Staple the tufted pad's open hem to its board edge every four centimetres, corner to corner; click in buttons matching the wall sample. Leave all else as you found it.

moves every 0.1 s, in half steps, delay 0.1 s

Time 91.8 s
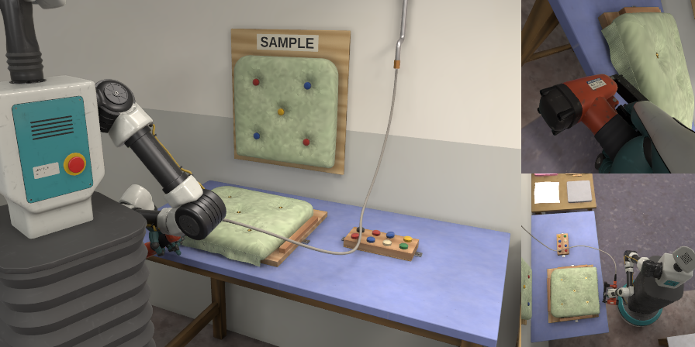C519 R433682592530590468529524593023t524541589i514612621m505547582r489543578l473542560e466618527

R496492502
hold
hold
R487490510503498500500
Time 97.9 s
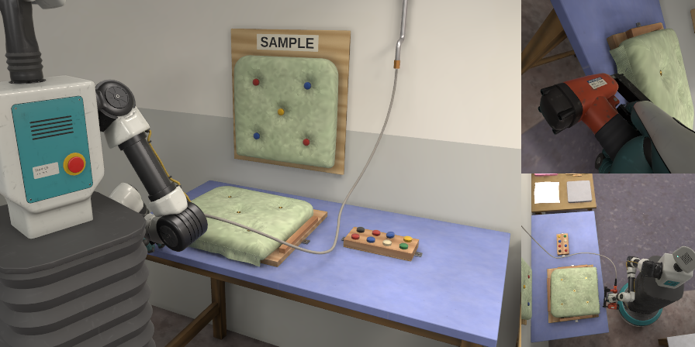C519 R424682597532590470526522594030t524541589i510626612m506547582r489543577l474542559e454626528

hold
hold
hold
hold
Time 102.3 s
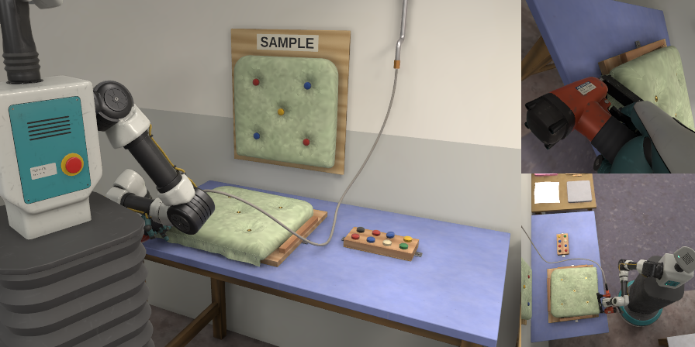C519 R423678613534589468520526594022t524539591i520607624m506546583r489544578l476546560e458625547

R491500488
R474506468
R461508448
R461506446503510500500
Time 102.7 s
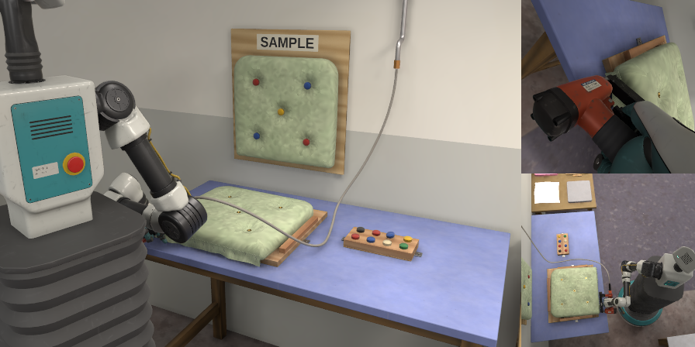C519 R419681607533589467525525593022t525540590i519608623m505546583r489543578l475543561e449630538

R471502458503504500500i493513493
R486498479i490512492
Ri492512492
Ri496512491
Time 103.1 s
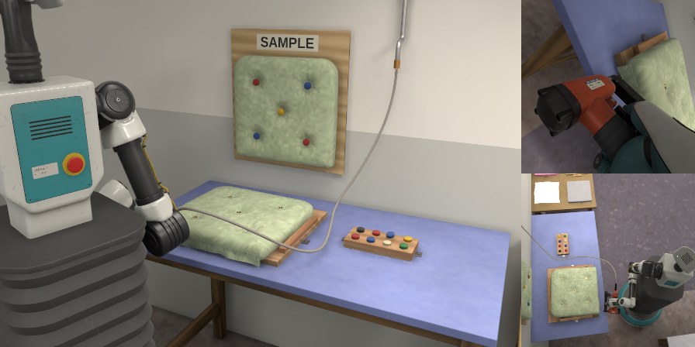C519 R415682602533589468527524593027t525541590i510618617m505546583r489542578l474542561e443632532

Ri499512492
Ri500512492
hold
R497492498i509495504
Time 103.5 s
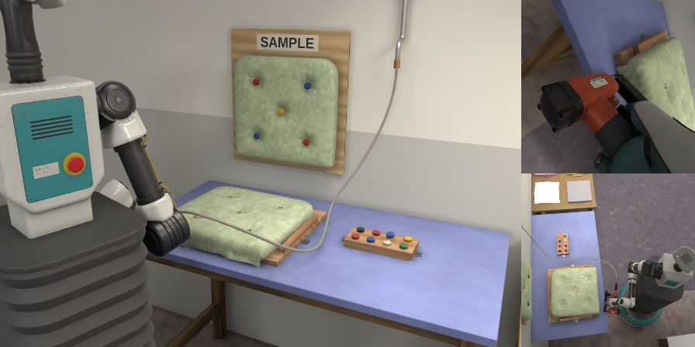C519 R415682602533589467527524593030t525541589i509625613m505547583r489543578l474541561e443632532

Ri512490507
Ri511490507
Ri508492505
Ri502500500
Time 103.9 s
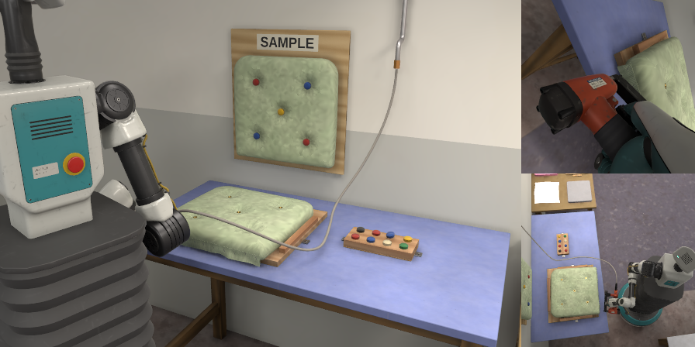C519 R415682602533589467527524593024t525541589i520614620m505546583r490542578l474542561e443632532

Ri496508495
hold
hold
hold
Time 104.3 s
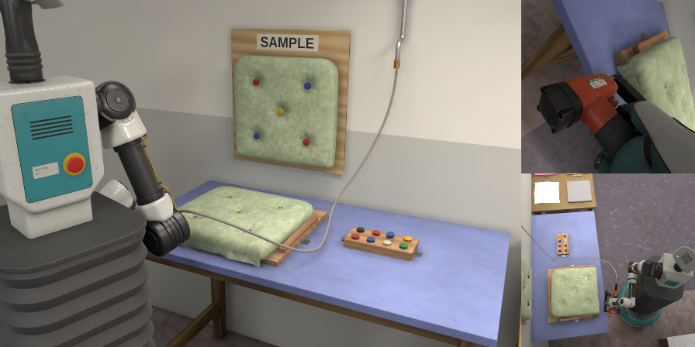C519 R415682602533589467527524593028t525541589i516621616m505546583r489542578l474542561e443632532

Ri497502498
Ri496502498
Ri495502498
hold
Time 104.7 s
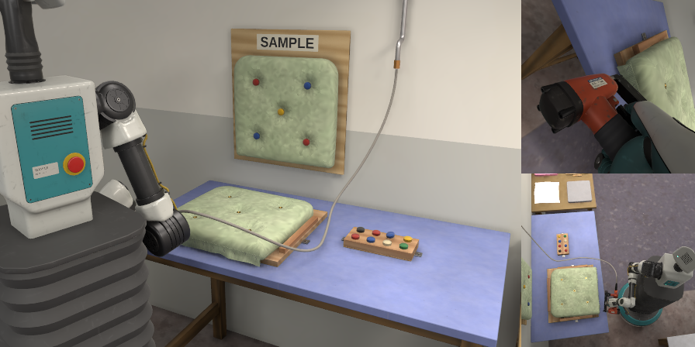C519 R415682602533589467527524593028t525541589i512622615m505546583r489542578l474541561e443632532

Ri501501499
Ri505498502
hold
R496484499i504496503
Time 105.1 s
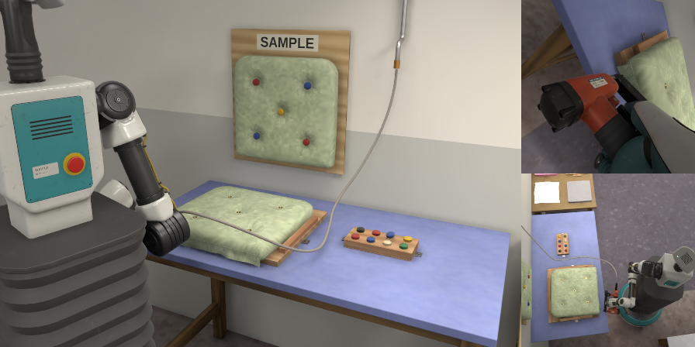C519 R415682602533589467527524593028t525541589i514621616m505546583r489542578l474541561e443632532

R496470499i503493504
R496444502502498501500i501493504
R494420505i500493504
R482396517504492501500i497492503
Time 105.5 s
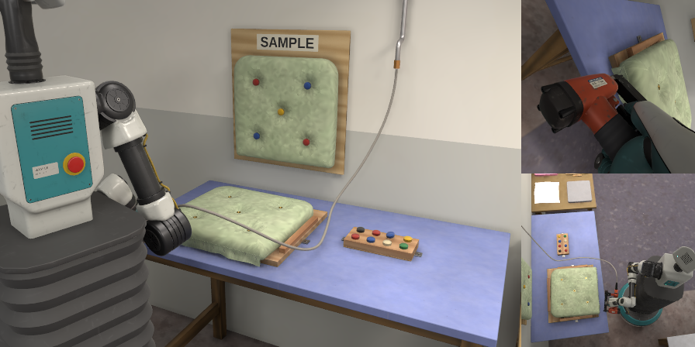C519 R415673602533589468526524594025t525541589i516616619m505546583r489542578l474541561e444632534

R468390529508486503500i496495502
R456396542512480504500
R447408550514476505500
R441414556515472504500
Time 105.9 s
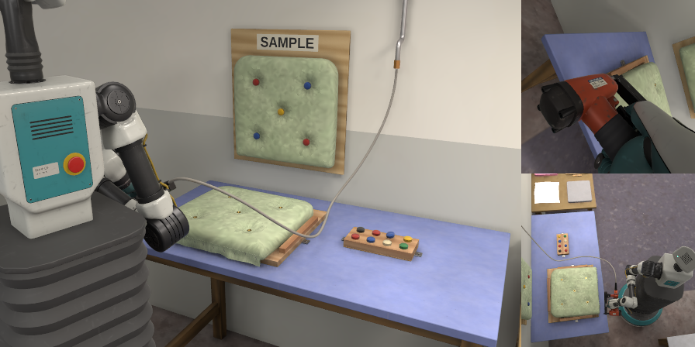C519 R408654610534592478513518597024t525541589i512613620m505546583r489542578l474541561e438634542

R440416557516472505500
R441418558517472508500
R442418557517470508500
R441416558517470508500
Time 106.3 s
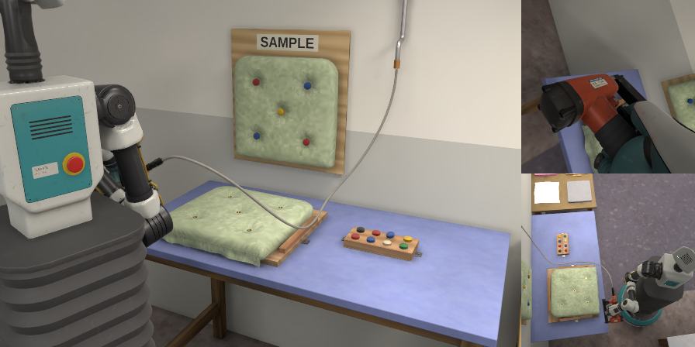C519 R396638623533594495492508599024t525541589i512613620m505546583r489542578l474541561e427636554

R442416557516470505500
R442416557516472505500
R441416556517472508500
R446422552517472508500
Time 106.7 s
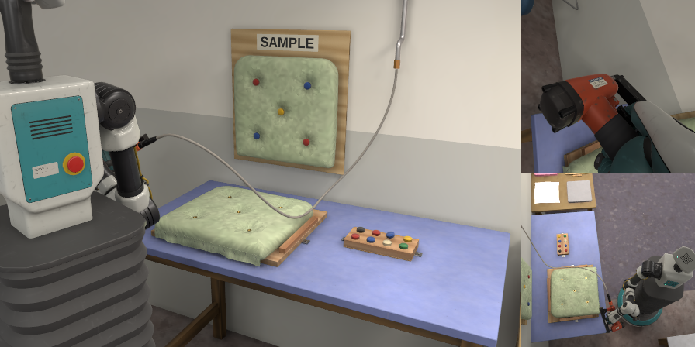C519 R385623636529595512472496596024t525541589i512613620m505546583r489542578l474541561e416633566

R454430545514474505500
R465444534511482506500
R476460519506488505500
R487476508
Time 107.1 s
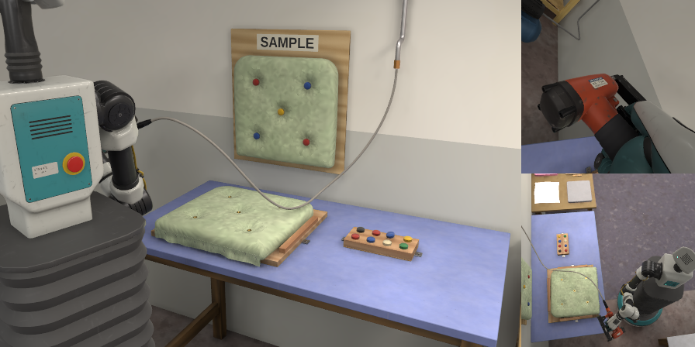C519 R377613645524594523459488591024t525541589i512613620m505546583r489542578l474541561e411629575

R496486499502498501500
R498488496
hold
hold
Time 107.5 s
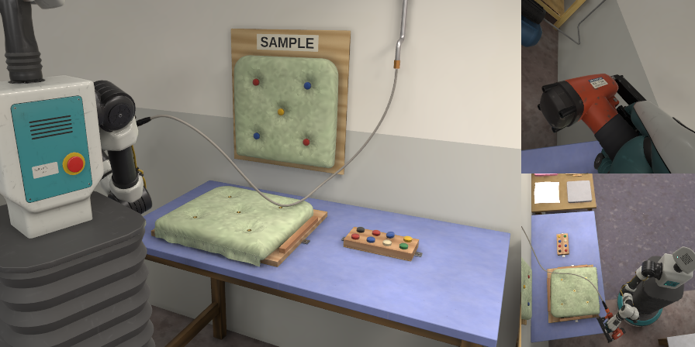C519 R377612645523594524459488590024t525541589i512613620m505546583r489542578l474541561e411629576

hold
hold
R499492492
hold
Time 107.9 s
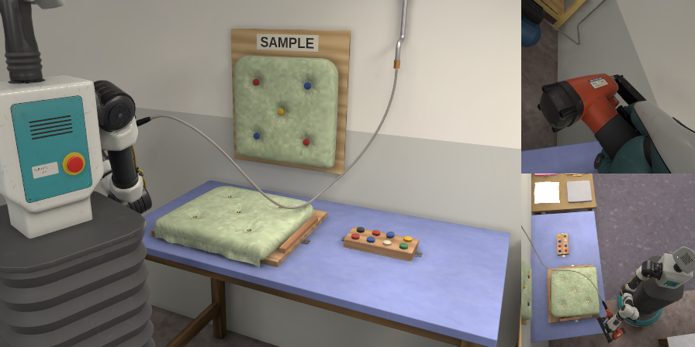C519 R377612645523594524459488590024t525541589i512613620m505546583r489542578l474541561e411629576

hold
hold
hold
B499498495
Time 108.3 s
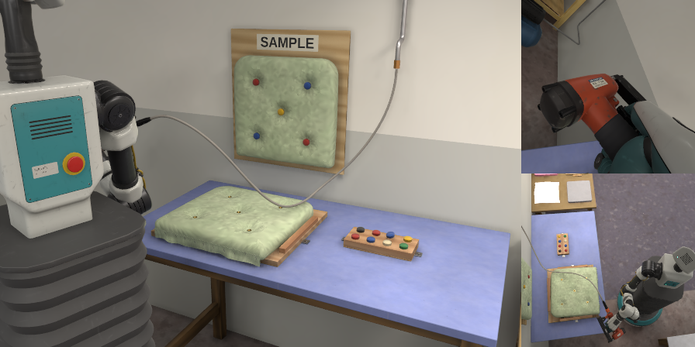C519 R377612645523594524459488590024t525541589i512613620m505546583r489542578l474541561e411629575

B498494487
B498489478
B497485469
B495481461
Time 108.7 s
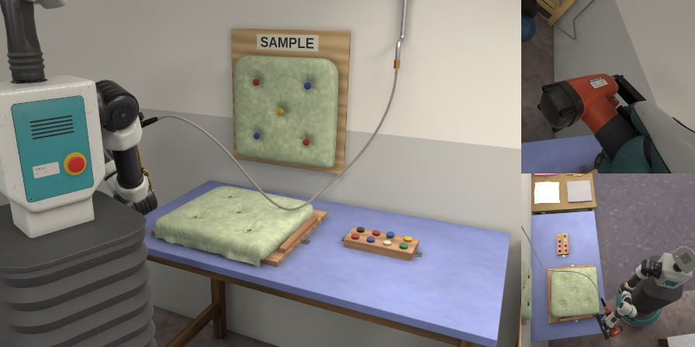C519 R388612647525594522464488593024t525541589i512613620m505546583r489542578l474541561e419629576

R501492496499498502500 B493477453
B492474446
B492471439
B491469434
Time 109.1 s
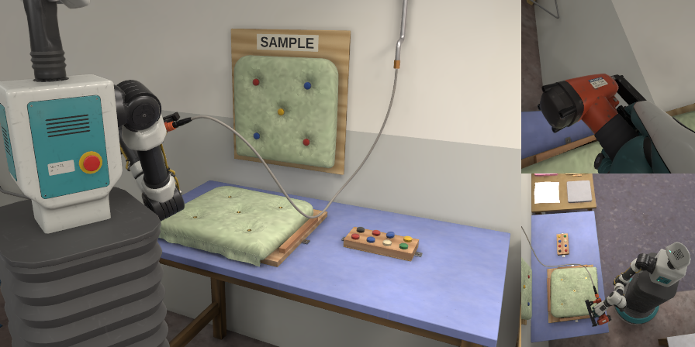C519 R421612649528594518478488597024t525541589i512613620m505546583r489542578l474541561e440629575

R497490498 B490466428
B489464424
B488462421
B488461418
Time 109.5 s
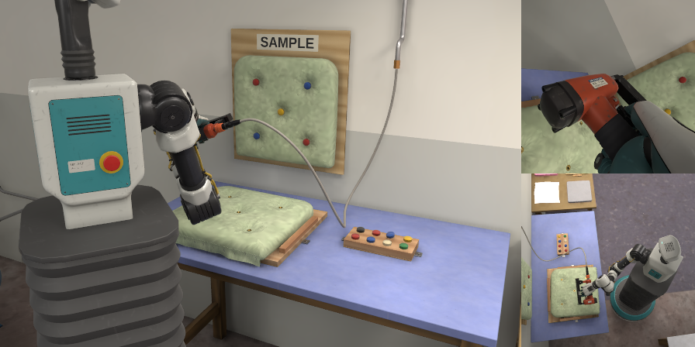C519 R466612645531594511500488599024t525541589i512613620m505546583r489542578l474541561e469629567

R498490493 B488461417
B487461416
B487461417
B488461418
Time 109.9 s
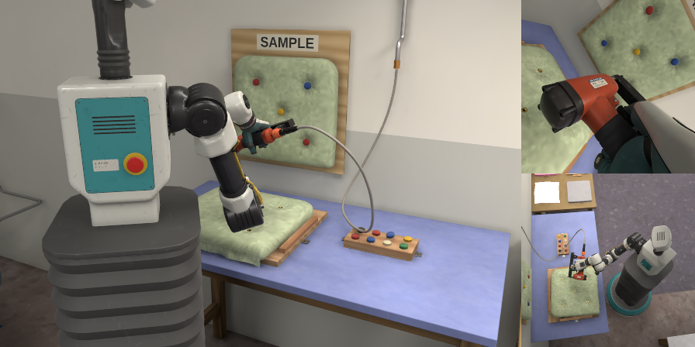C519 R514612627532595503525488596024t525541589i512613620m505546583r489542578l474541561e497629552

B489462420
B489464424
B489466427
B490469433
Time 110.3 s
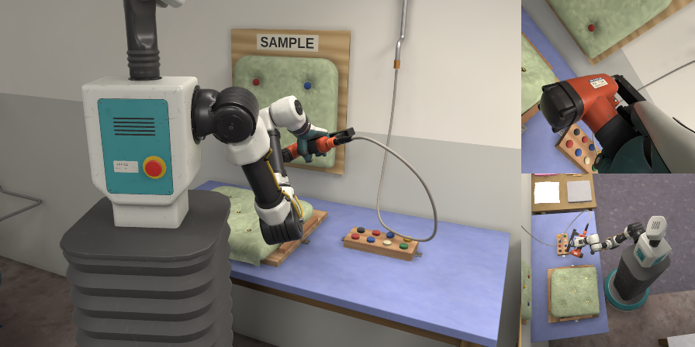C519 R553613601532595496546488588024t525541589i512613620m505546583r489542578l474541561e519629531

B491471438
B493474445
B494477452
B495480459
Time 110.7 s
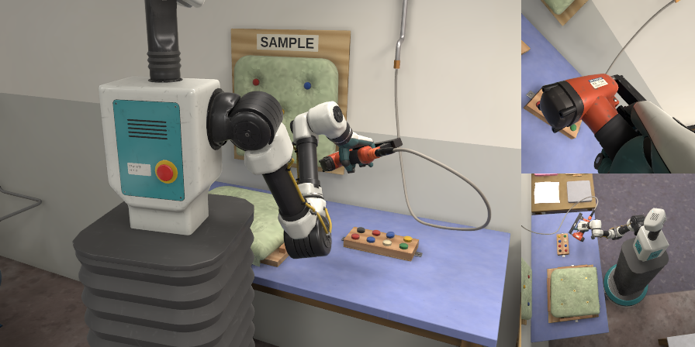C519 R577612576531595491560488579024t525541589i512613620m505546583r489542578l474541561e532629514

B496485469
B497489477
B498493485
hold
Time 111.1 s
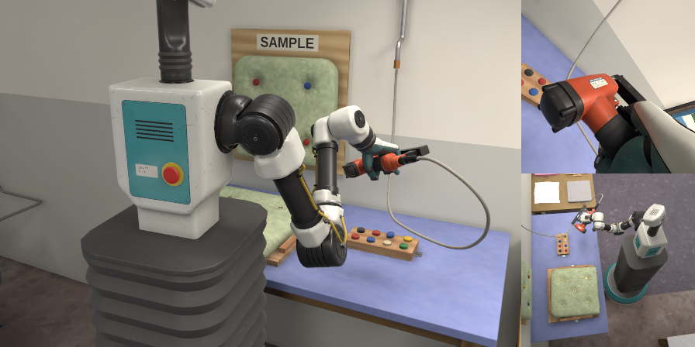C519 R587612564531595488566488574024t525541589i512613620m505546583r489542578l474541561e536629505

hold
hold
hold
hold
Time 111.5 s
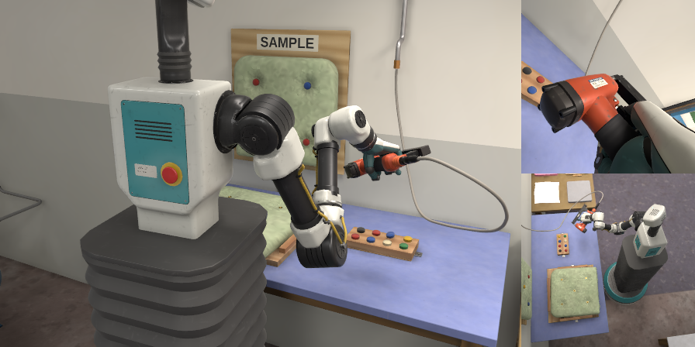C519 R586612564531594488566488574024t525541589i512613620m505546583r489542578l474541561e537629505

hold
hold
hold
hold
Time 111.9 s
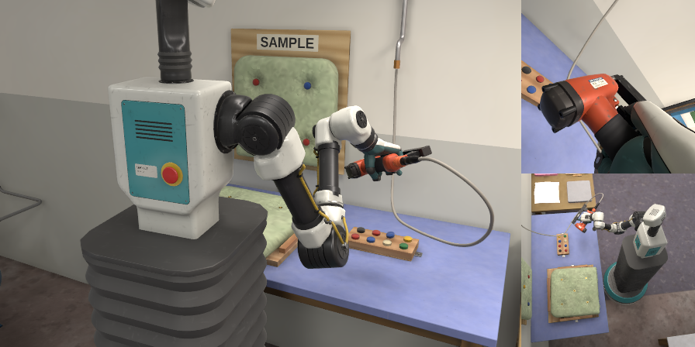C519 R587612564531594488566488574024t525541589i512613620m505546583r489542578l474541561e537629505

R494496501498494503500
R497502500494488508500
R500508500490480513500
R502512501490474517500
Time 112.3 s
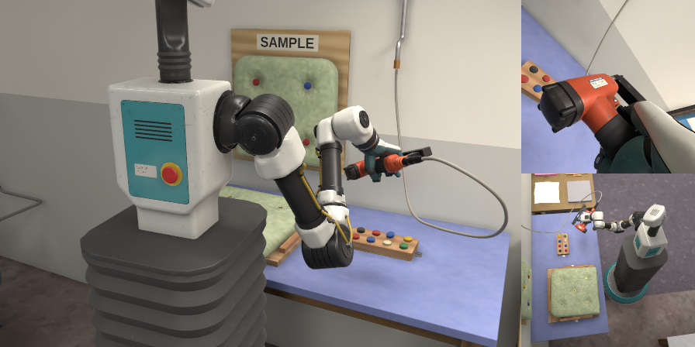C519 R587614564527595487560494580024t525541589i512613620m505546583r489542578l474541561e542627501

R502514501488470519500
R500514503488470519500
R498516503487470518500
R496518505488470519500
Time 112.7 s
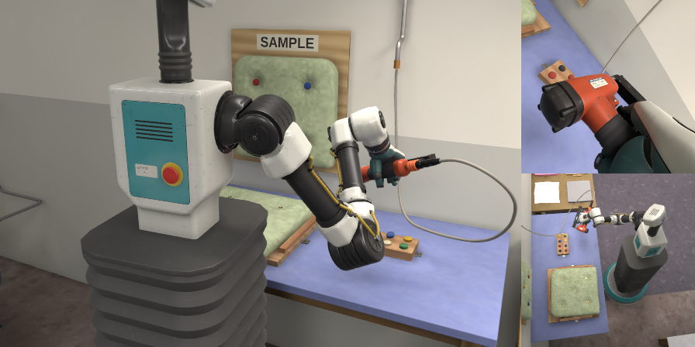C519 R588619564519597482542509590024t525541589i512613620m505546583r489542578l474541561e555620491

R495520506488470519500
R494522508488470519500
R492528511488470519500
R489534512488470519500
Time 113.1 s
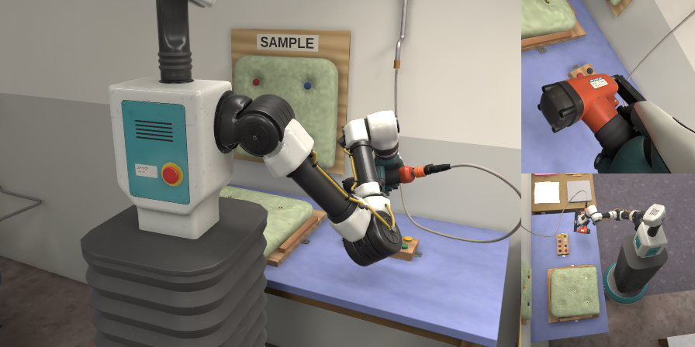C519 R587626565510597476520522596024t525541589i512613620m505546583r489542578l474541561e560616489

R482546517490470520500
R476558519490472520500
R464570525491478518500
R456580529494484515500
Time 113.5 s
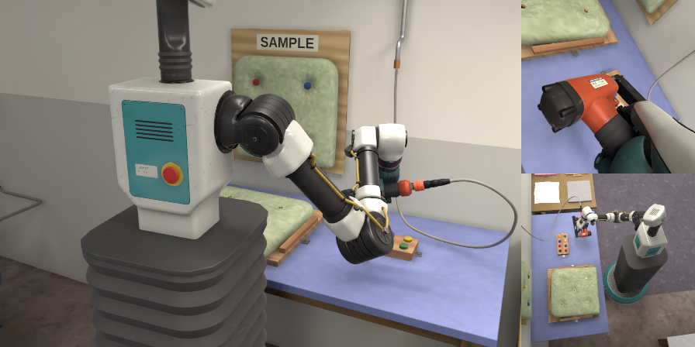C519 R583639569501595469498531595024t525541589i512613620m505546583r489542578l474541561e555620496

R449582532497492510500
R444582531500498507500
R443580530501502506500
R444580531501502506500
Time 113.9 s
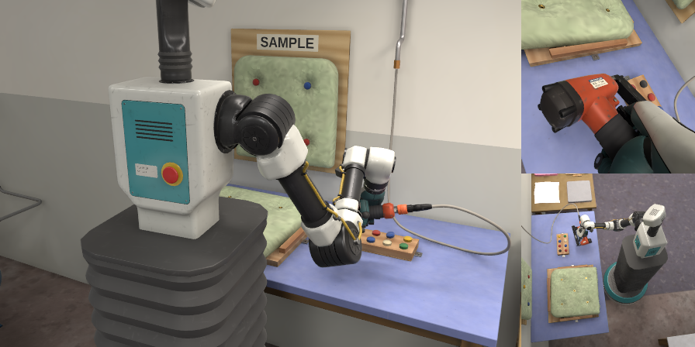C519 R572658575496594466492533594024t525541589i512613620m505546583r489542578l474541561e540628504

R450578530502502504500
R455576526502502504500
R470568517
R484556508
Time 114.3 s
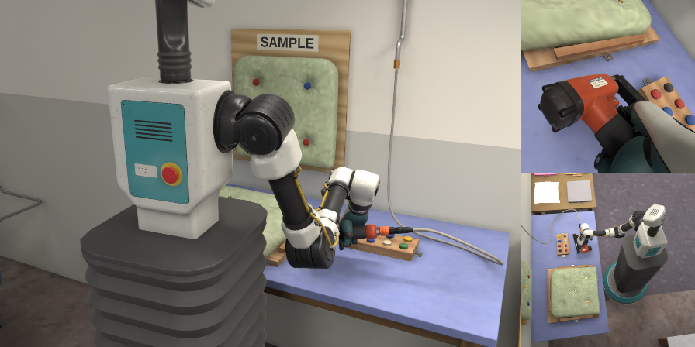C519 R563675580492594466492534594024t525541589i512613620m505546583r489542578l474541561e529632508

R493540502
R496526499
R498510499
hold
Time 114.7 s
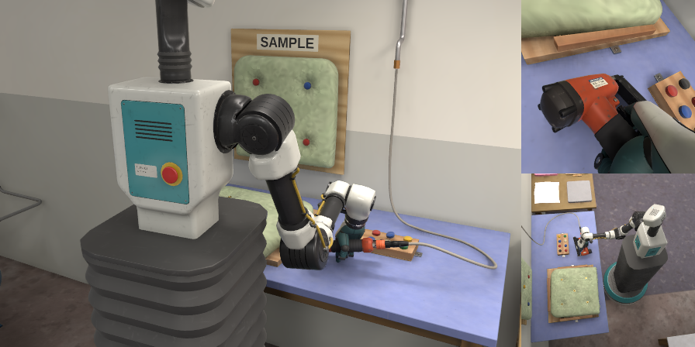C519 R563683580492594466492534594024t525541589i512613620m505546583r489542578l474541561e527632508

hold
R497490500
hold
hold
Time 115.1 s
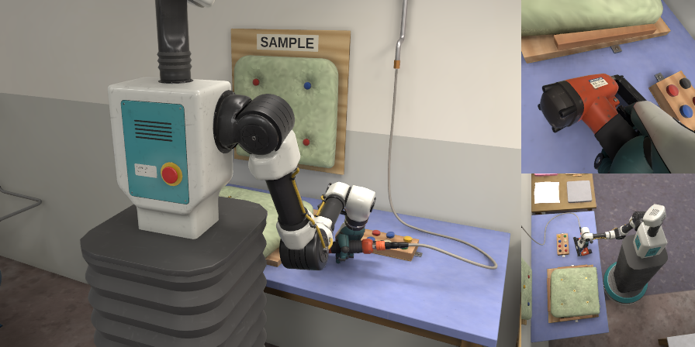C519 R563683580492594466492533594024t525541589i512613620m505546583r489542578l474541561e527632508

hold
R499490502
hold
hold
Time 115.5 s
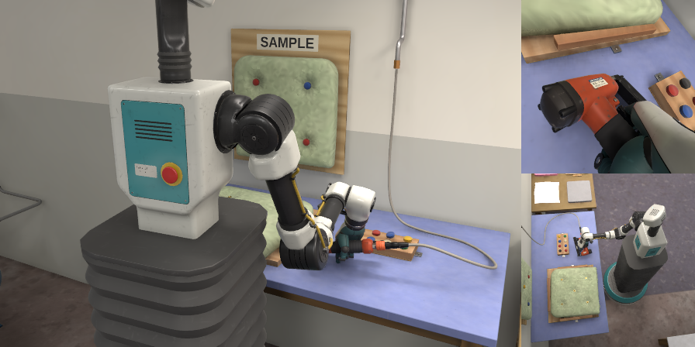C519 R563683581492594466493533594024t525541589i512613620m505546583r489542578l474541561e527632508

hold
Rt500501500i500508495m500499503r501497495l504498504
Ri501509495m500505510r499505509l503501507
Rt500501499i502507496m500506510r499505510l502501507
Rt499502497i502507496m499507510r499506510l501502508
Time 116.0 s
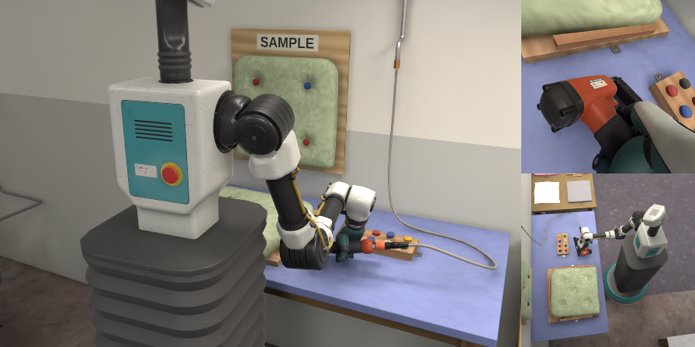C519 R563683581492594466492533594028t526539592i512618618m506548589r489543582l475542565e527632508

R497490500503500500500i502507496m499509509r499508509l500503508
Ri506507496m499509509r499506508l500504508
Ri508507496m500510509r499506508l500505507
Ri509507496m502511508r500507507l500505507
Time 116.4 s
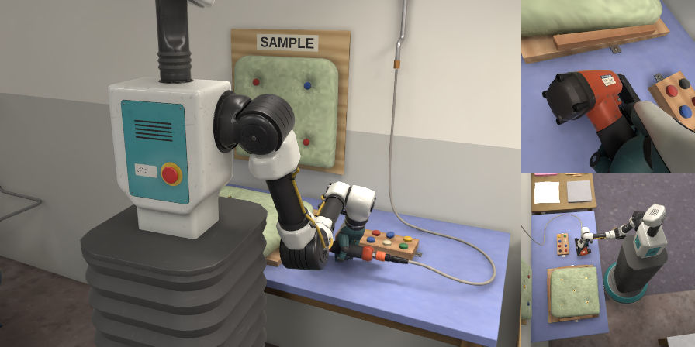C519 R563683581492594467493533594033t527541593i516622616m505556599r488550593l474546573e527632508

Ri506507496m503512508r500508507l500502506
Ri500507495m503512507r501506507l501497503
Ri492507494m502513507r500501505l502495501
hold
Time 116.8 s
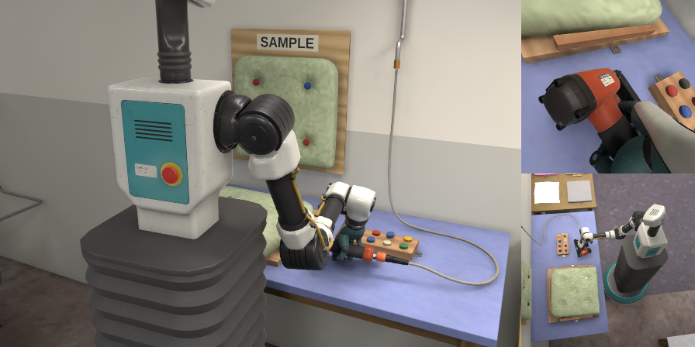C519 R563683581492594467493533594037t527542593i522623615m507565608r489558603l474550581e527632508

Ri491504496m496514505r499497503l504495501
Rt501500500i499505496m501508497r500492501l498505506
Rt501501500i504504497m502508496r501492501l499508507
Ri511502500m504508497r501494502l496507506
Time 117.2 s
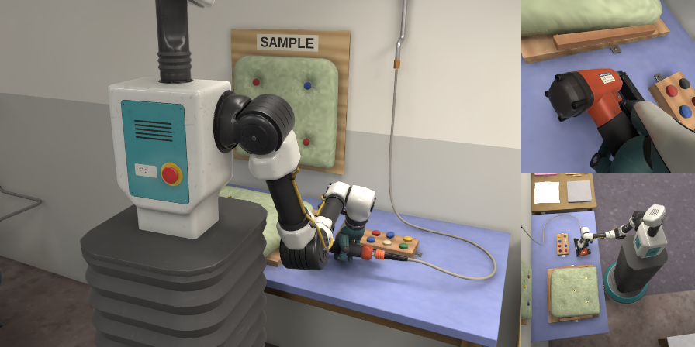C519 R563683581492594467493533594045t527541595i517628611m506573611r488552606l476549586e527632508

Ri511497503m503514504r500499503l495506506
Ri510493506m499515504r500501504l500496503
Ri506492506m495515503r500502505l503495502
Ri498490507m494516502r500503505l504495502
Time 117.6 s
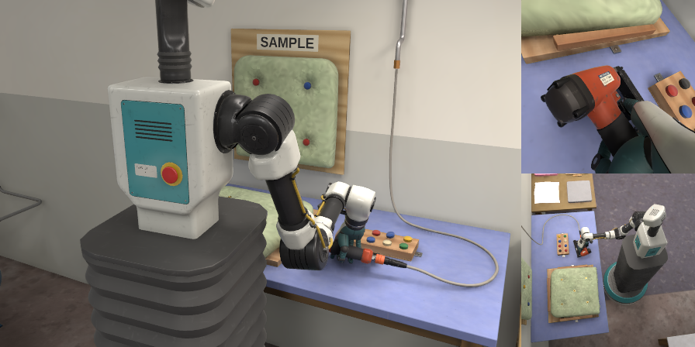C519 R563683581492594467493533594050t527540597i529628612m509582613r489550610l472554593e527632508

Ri492492506m493516502r500503505l504495501
Ri488491505m492516501r499504504l504494501
hold
hold
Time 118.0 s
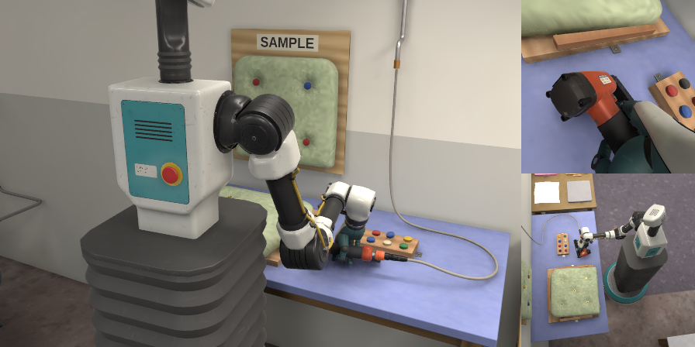C519 R563683581492594466493533594052t527540597i519622616m502592616r488554616l476549596e527632508

Rt500495509i508508495m508513500r500504504l495509506
Rt500496514i513512491m508512501l494511506
Rt500510510i514514489m508507502r500503504l494508505
Rt499509509i512509492m502499504r500502502l498499502
